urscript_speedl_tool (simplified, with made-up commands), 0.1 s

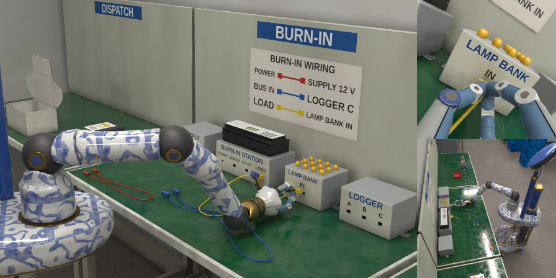R 256 711 1700, 71 -3 70, 70 -2 -71, 0, tips 0 -6 148, 5 3 144, -8 7 147. Base. Camera 1572, 0 30 95, 100 0 0

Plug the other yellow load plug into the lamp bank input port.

speedl(in_tool([-0.011, 0.007, 0.007, 0.00, 0.00, 0.00]), a=5)
rq_move(255)
set_thumb([0.000, 0.000, 0.000])
set_index([0.000, 0.000, 0.000])
set_middle([0.000, 0.000, 0.000])
set_base([0.000, 0.000, 0.00])
